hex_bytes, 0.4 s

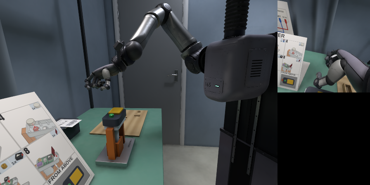R -155 82 447, -24 79 -57, -92 0 40, 29, tips 13 11 91, 13 69 92, 6 36 63, -8 34 56. Base. Camera 329, -1 21 98, 100 4 0

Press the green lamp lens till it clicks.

done
